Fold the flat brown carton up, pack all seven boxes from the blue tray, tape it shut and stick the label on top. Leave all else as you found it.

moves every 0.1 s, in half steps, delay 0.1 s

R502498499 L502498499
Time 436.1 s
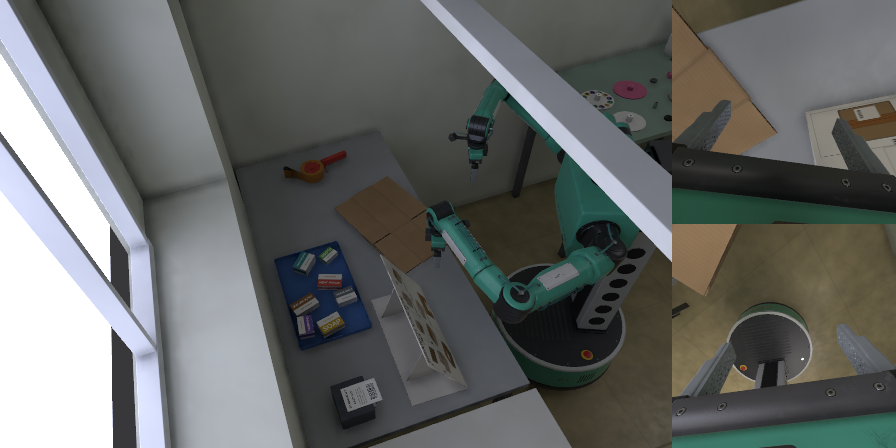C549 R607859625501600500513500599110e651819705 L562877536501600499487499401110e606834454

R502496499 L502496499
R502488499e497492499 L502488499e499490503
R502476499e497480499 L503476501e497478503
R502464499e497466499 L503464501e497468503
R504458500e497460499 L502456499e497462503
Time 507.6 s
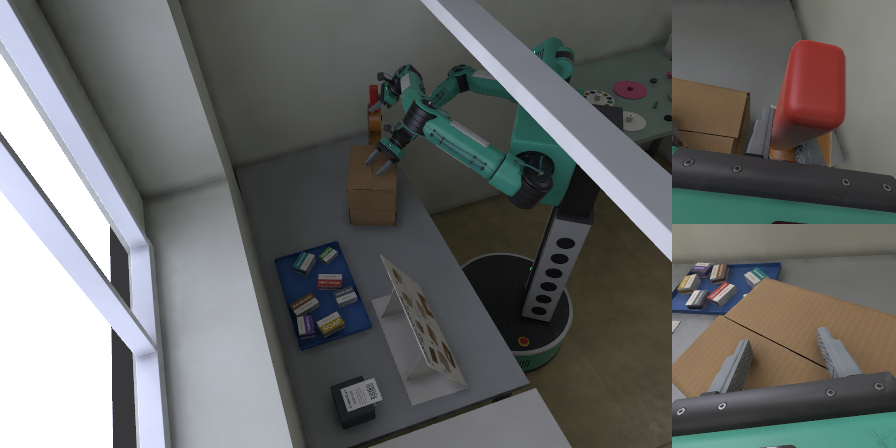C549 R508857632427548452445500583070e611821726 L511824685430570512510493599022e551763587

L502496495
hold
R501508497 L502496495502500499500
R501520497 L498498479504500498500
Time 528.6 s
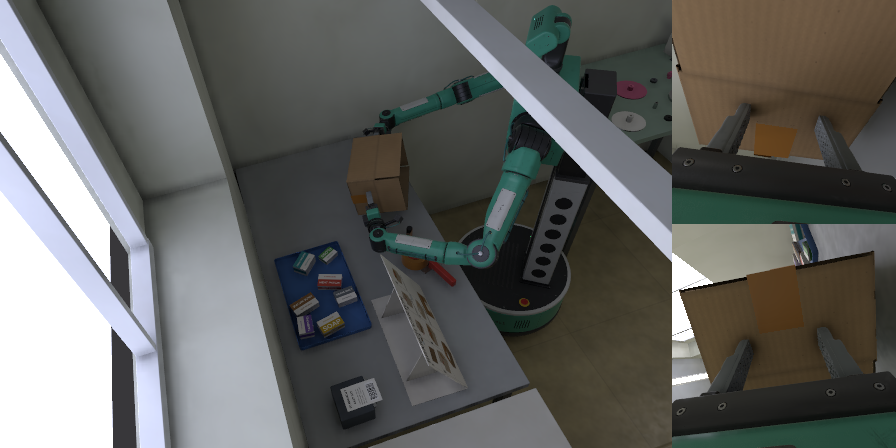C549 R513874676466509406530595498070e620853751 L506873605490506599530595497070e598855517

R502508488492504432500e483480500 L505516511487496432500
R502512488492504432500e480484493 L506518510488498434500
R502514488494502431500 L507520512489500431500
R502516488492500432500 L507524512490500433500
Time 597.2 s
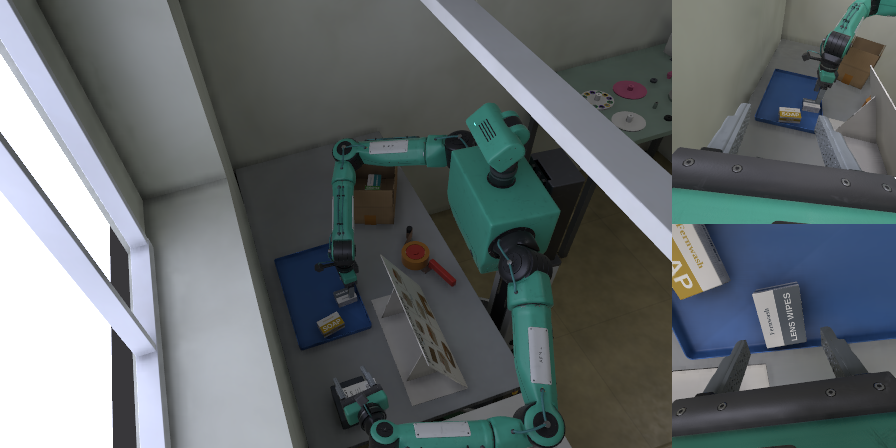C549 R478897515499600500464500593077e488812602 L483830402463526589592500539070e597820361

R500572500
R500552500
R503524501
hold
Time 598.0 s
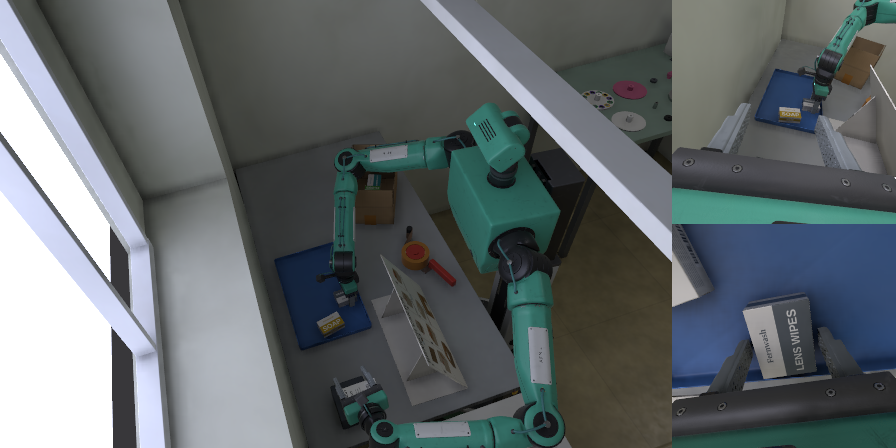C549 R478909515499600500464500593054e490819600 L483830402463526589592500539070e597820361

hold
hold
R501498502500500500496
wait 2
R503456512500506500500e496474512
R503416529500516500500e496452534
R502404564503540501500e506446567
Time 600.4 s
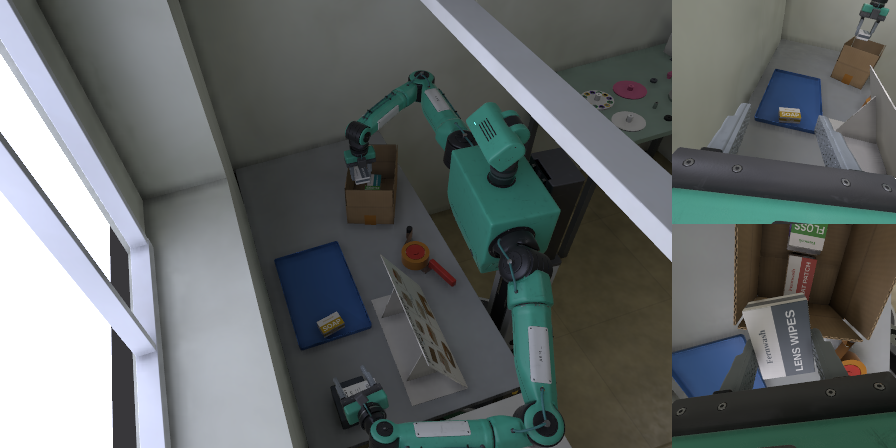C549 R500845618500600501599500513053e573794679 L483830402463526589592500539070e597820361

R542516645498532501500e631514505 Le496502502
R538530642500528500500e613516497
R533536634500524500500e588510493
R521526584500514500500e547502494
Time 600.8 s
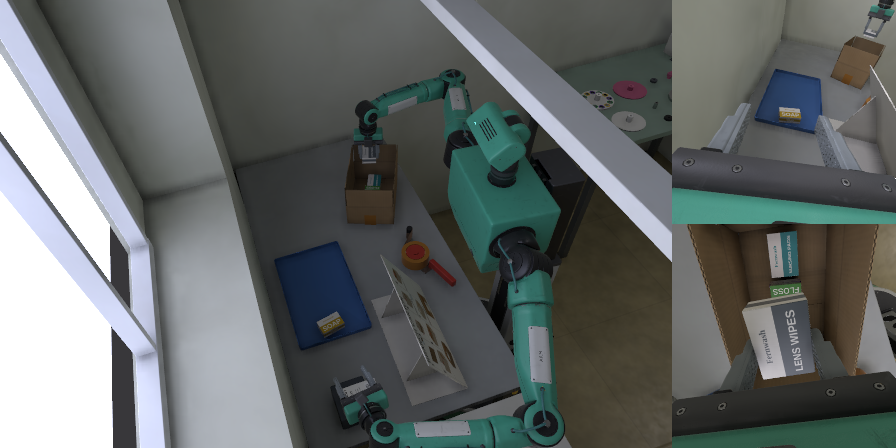C549 R508849647500600499600500491053e598797679 L483830402463526589592500539070e597820361

hold
R501500502
hold
R500506500
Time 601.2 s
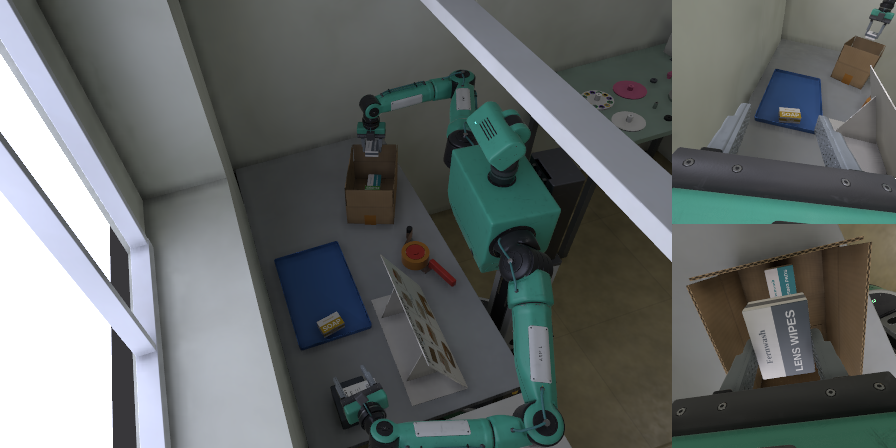C549 R510852655500600500599500487053e600797678 L483830402463526589592500539070e596820361

R502546504
R501594508
R503624512e487498501
R502632514e476500503
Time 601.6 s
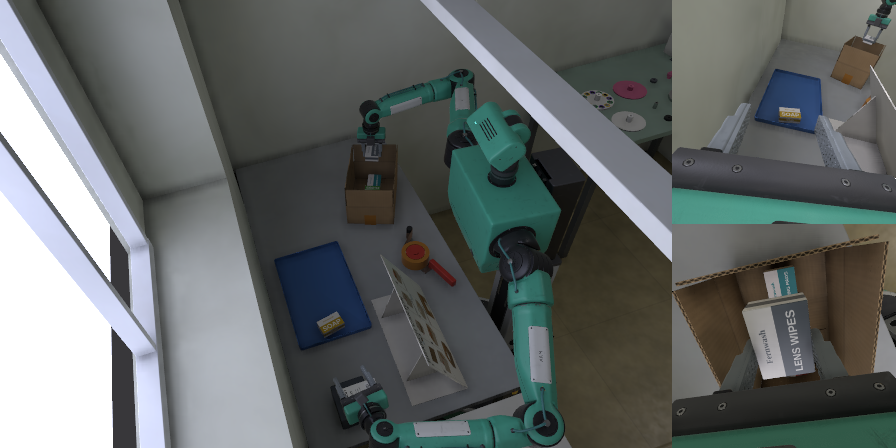C549 R510865656500600500599499487053e598796679 L483830402463526589592500539070e597820361

R502626510e465498504
R502614506e456500503
R500592500
R502574499499500503517
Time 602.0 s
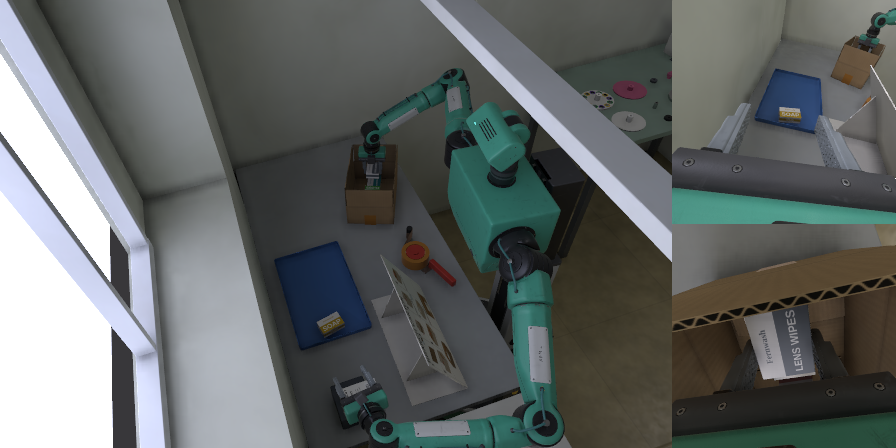C549 R510890658500600500599500487053e590795679 L483830402463526589592500539070e597820361

R504542498
R503514501
hold
hold
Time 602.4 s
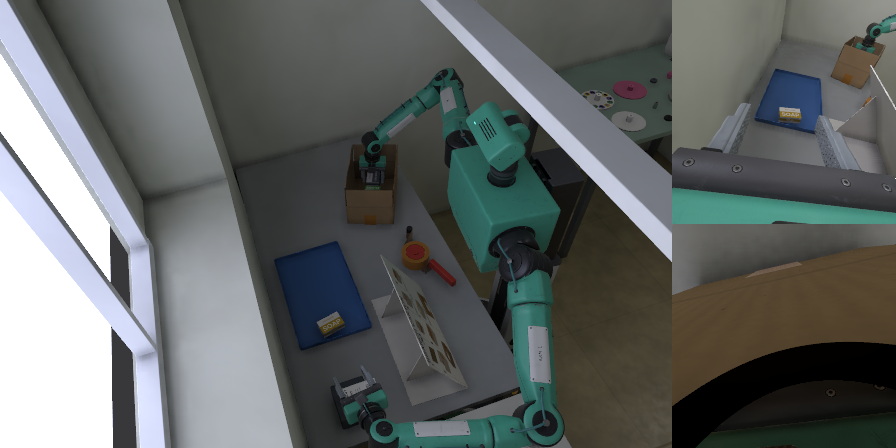C549 R510898658499600500599501487070e587795680 L483830402463526589592500539070e597820361

hold
R502454499
R502410499e544504497
R504378500e552504496
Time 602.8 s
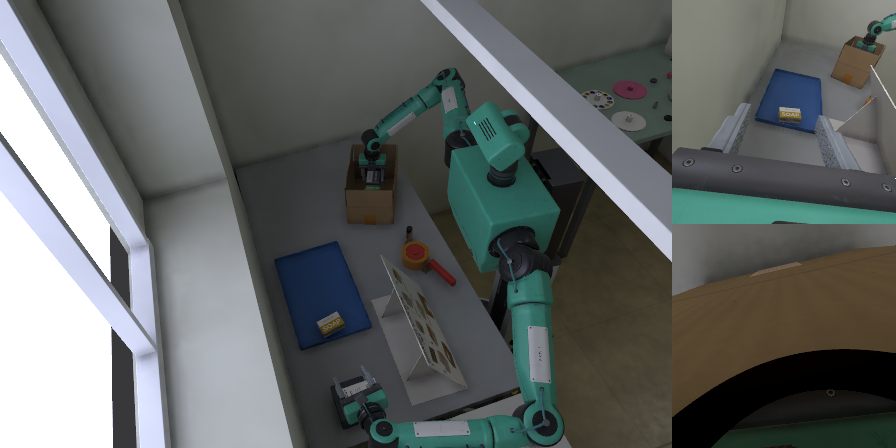C549 R510890658499600500599501487070e592795679 L483830403463526589592500539070e597820361

R504370500e545508495
R502362499502498499500e535506496
R498362490502492499500e516508498
R492380460501474497500
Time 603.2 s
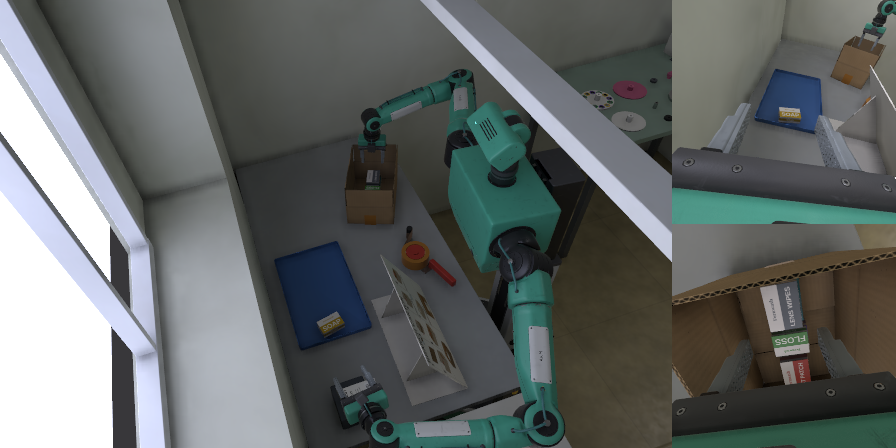C549 R510862657499600500599501489070e600797678 L483830402463526589592500539070e597821361

R483408427500454500500
R473440392500436500500
R469462370500424500506
R467478360500418500500
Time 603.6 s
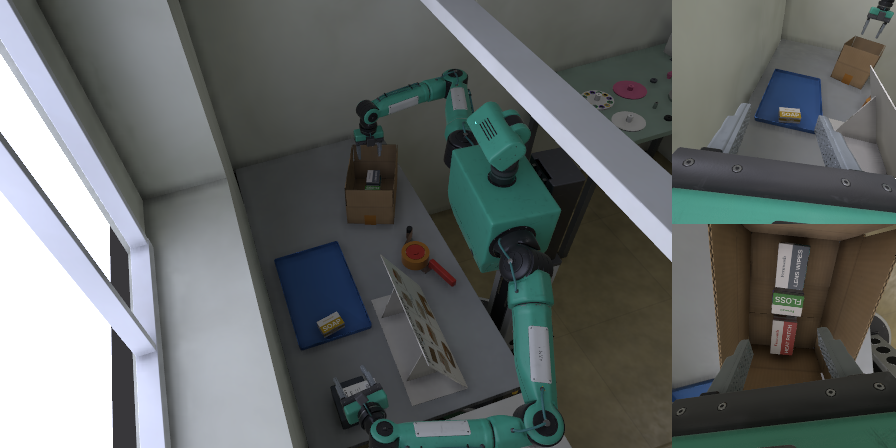C549 R505848637499600500595501530076e588795680 L483830402463526589592500539070e596821361

R466486358500416500504
R467492360500418500500
R466496358500418500505
R464500359500418500500e346486455 Le498502501
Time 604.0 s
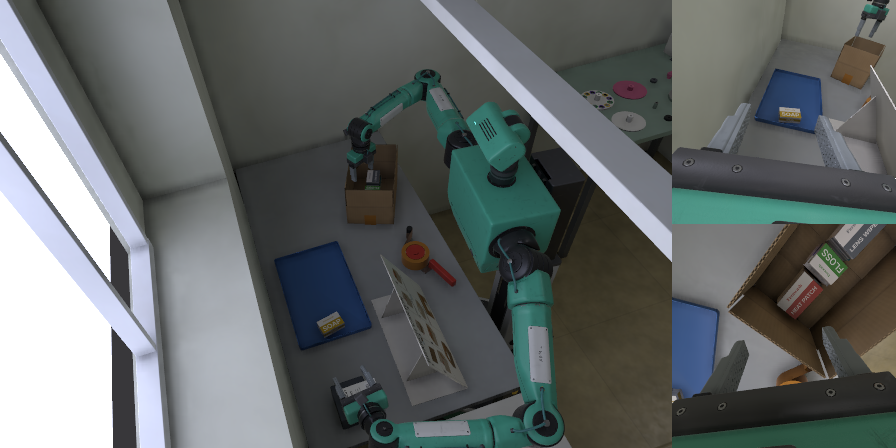C549 R496846608499600500562500579085e559793676 L483830402463526589592500539070e597820361

R464504359500416500504
R463506362500418500500
R467510360500418500505
R466512363500420500500
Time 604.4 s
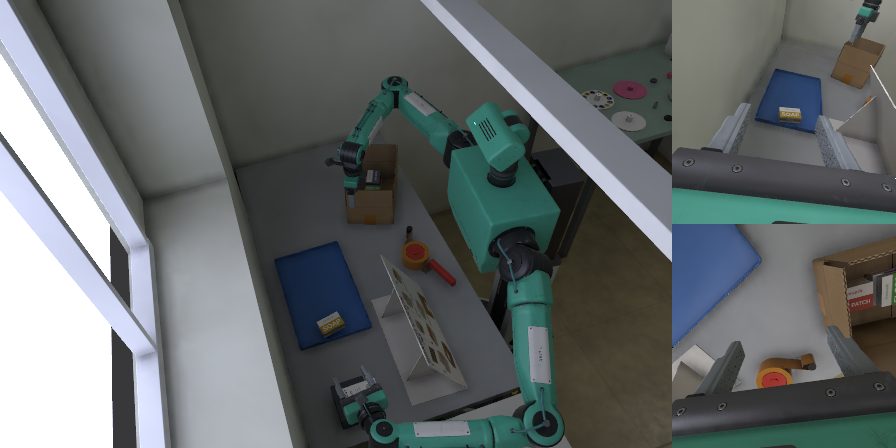C549 R488848578500600501507499600094e528790662 L483830402463526589592500539070e597820361

R465516361498418501504e376494391
R466522363498418501500 Le494500500
R466524363500418500505
R464528364500420500500
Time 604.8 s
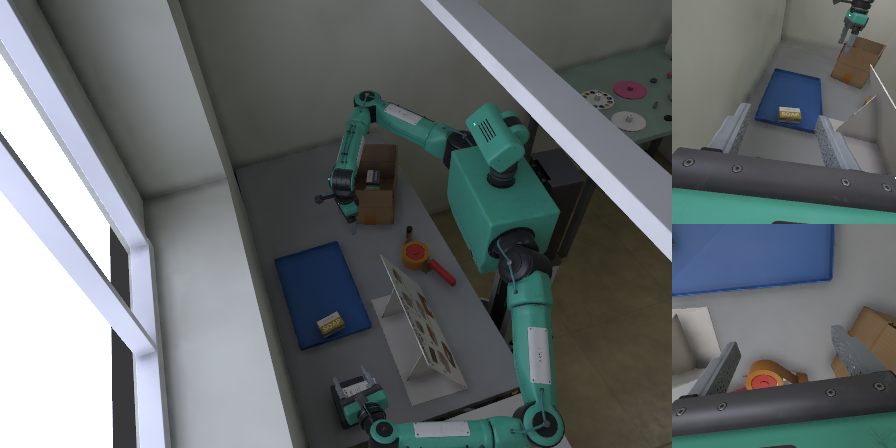C549 R480852549500600500450500586103e503789639 L483830402463526589592500539070e597820361

R464536364500418500500
R464542368498418501500
R464550370498418501503
R466558374498418501500e461530371
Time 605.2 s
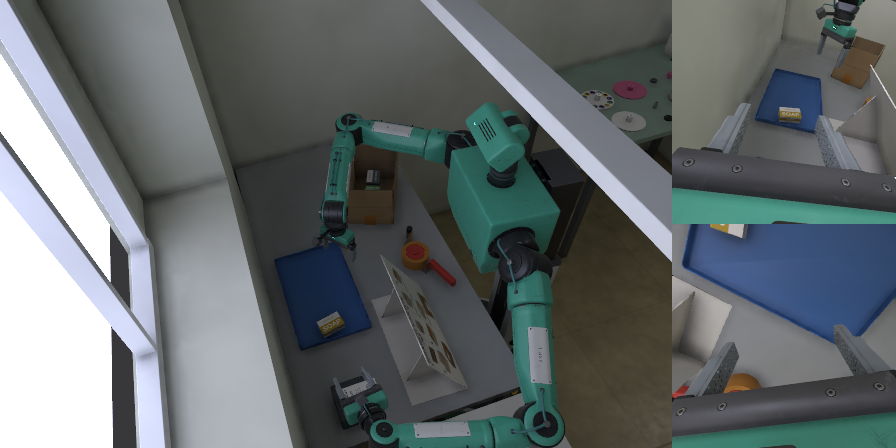C549 R472862520500600500410500543106e489795611 L483830402463526589592500539070e597820361

R466564378498418501500
R467576386500420500500
R469588396500420500500
R474602409498418501500e503556391
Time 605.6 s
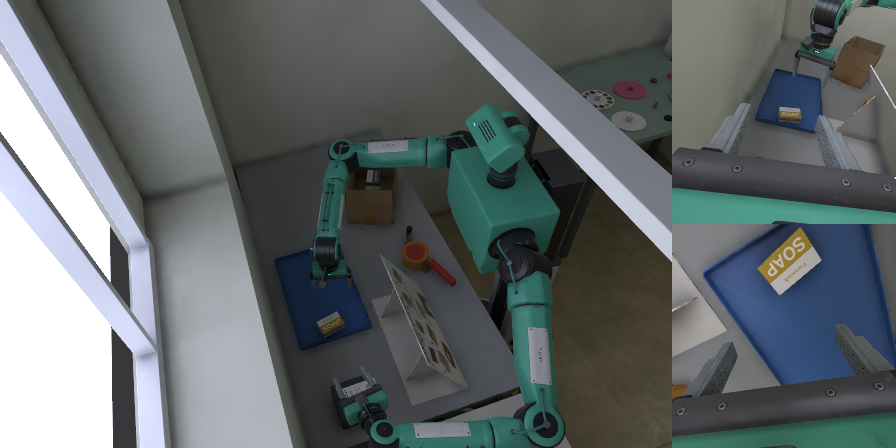C549 R466877496501600501401501485106e485804585 L483830402463526589592500539070e597820361

R477604427499424503500e511556405
R485572458499452503500e510540440
R492528490499482503500
hold
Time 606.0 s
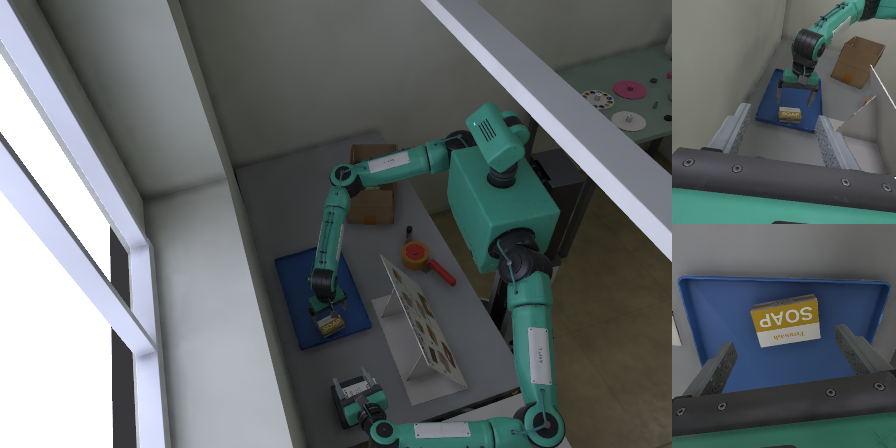C549 R463892485500600501413500450106e486811572 L483830402463526589592500539070e597820361

hold
hold
hold
hold
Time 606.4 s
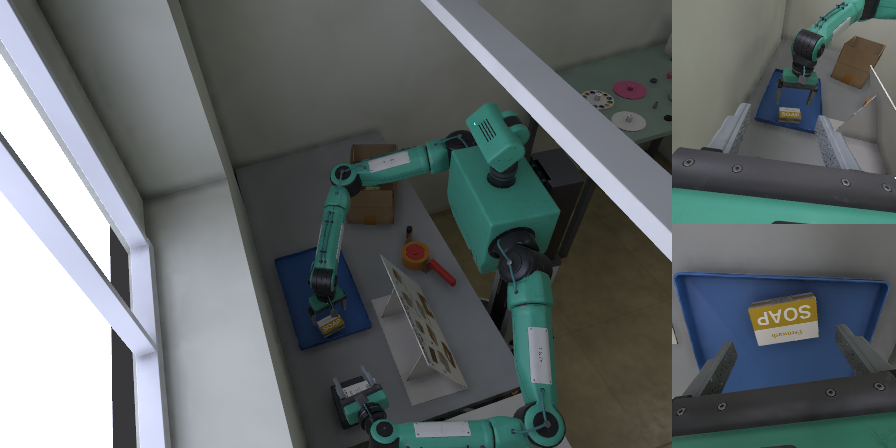C549 R462892485500600500413500451106e486811572 L483830402463526589592500539070e597820361

R502500504
hold
hold
hold
R501530502
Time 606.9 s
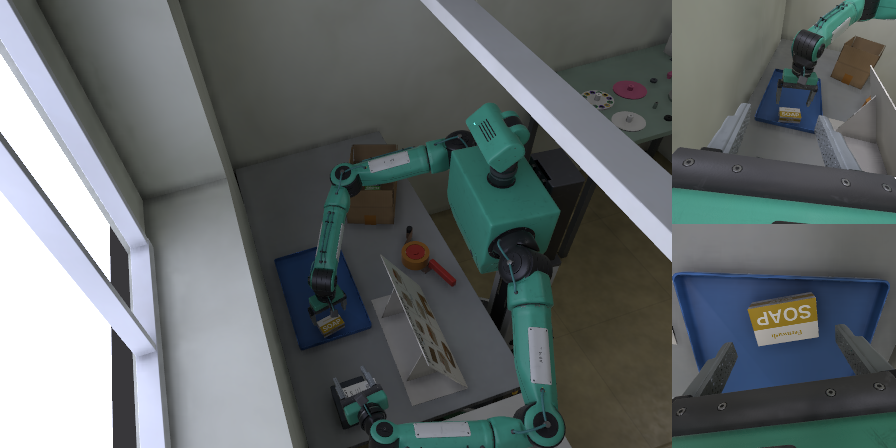C549 R462892486500600500413500451106e486811572 L483830402463526589592500539070e597820361

R500564500
R500578500
R498564501
R501538502
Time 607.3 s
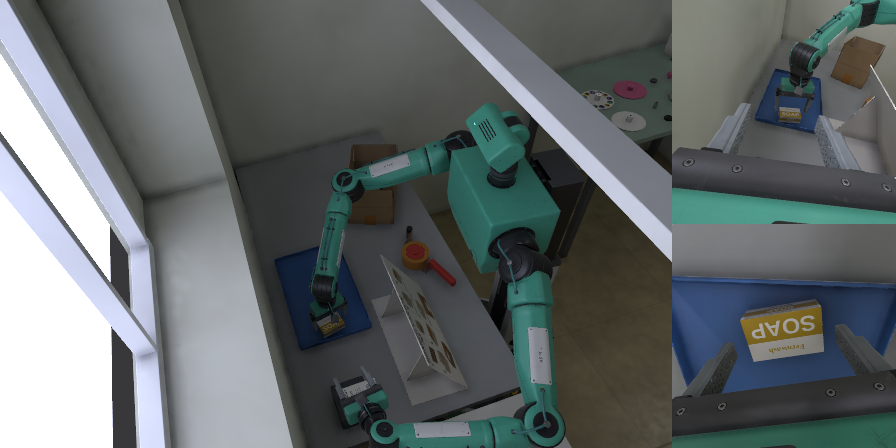C549 R462905485500600500413500451106e488820569 L483830402463526589592500539070e597820361

R503512501498500501500
Re500496494
R502498504500500500474
hold
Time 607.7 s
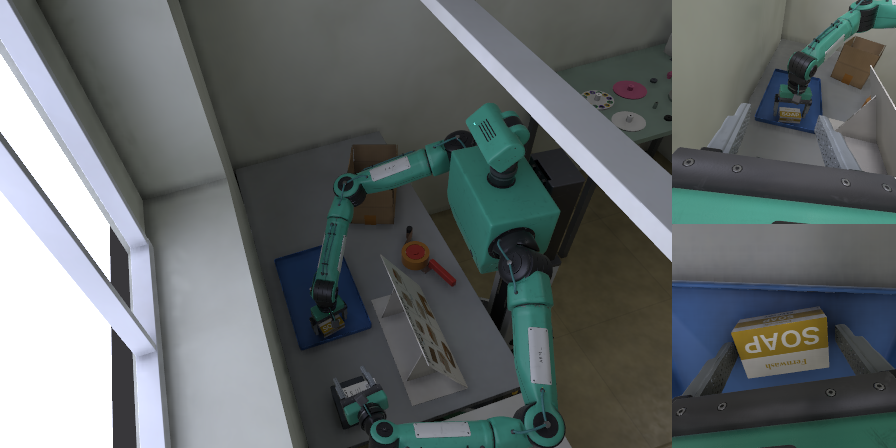C549 R462908485500600500413500451106e488820569 L483830402463526589592500539070e597820361

hold
hold
hold
R501496502500500500495
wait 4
R503496501
hold
hold
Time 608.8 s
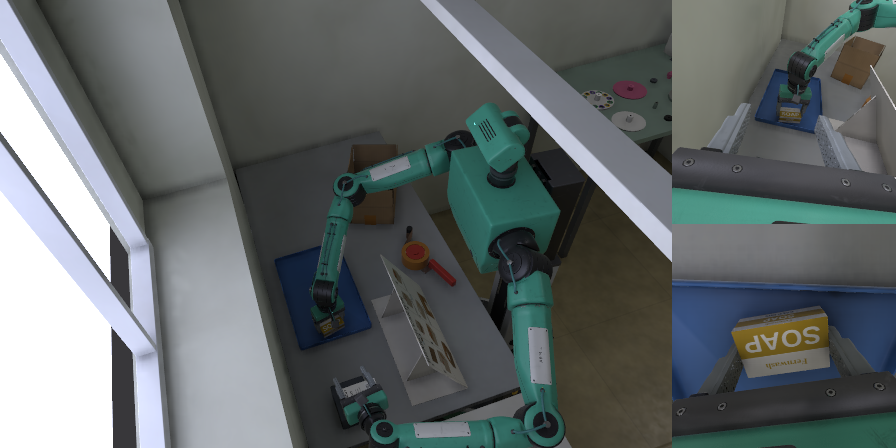C549 R462908485500600500413500451084e488820569 L483830402463526589592500539070e597820361

hold
R504452505498502501500
R505406513
R510376530500506500500e481432544
R516374550502512499500e484428556
